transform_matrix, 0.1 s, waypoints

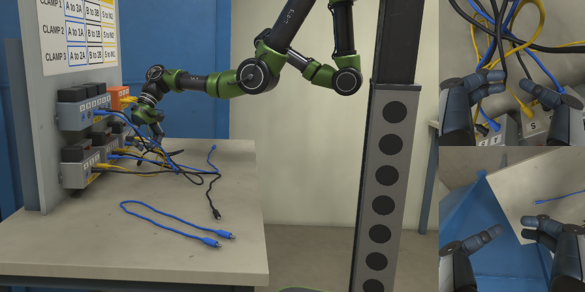R 400 -311 222, 34 2 -94, -3 100 1, 26, tips 0 -22 130, 12 21 130, -12 21 131. L 618 195 79, -3 1 -100, 42 91 0, 21, tips 0 20 130, 12 -18 130, -12 -18 131. Base. Camera 23 1288 405, 29 -92 -25, -95 -30 1
right matrix: -0.941 -0.031 0.337 0.400 -0.024 0.999 0.024 -0.311 -0.337 0.015 -0.941 0.222; gripper: 0.026; thumb: 0.000 -0.022 0.130; index: 0.012 0.021 0.130; middle: -0.012 0.021 0.131
left matrix: -0.906 0.422 -0.029 0.618 0.421 0.907 0.014 0.195 0.032 0.000 -0.999 0.079; gripper: 0.021; thumb: 0.000 0.020 0.130; index: 0.012 -0.018 0.130; middle: -0.012 -0.018 0.131
base: 0.000 0.000 0.000

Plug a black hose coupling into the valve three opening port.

right matrix: -0.941 -0.031 0.337 0.400 -0.024 0.999 0.024 -0.311 -0.338 0.014 -0.941 0.223; gripper: 0.025; thumb: 0.000 -0.021 0.129; middle: -0.012 0.021 0.130
left matrix: -0.906 0.422 -0.028 0.617 0.422 0.907 0.014 0.196 0.031 0.001 -1.000 0.077; thumb: 0.000 0.018 0.130; index: 0.012 -0.017 0.130; middle: -0.012 -0.017 0.131
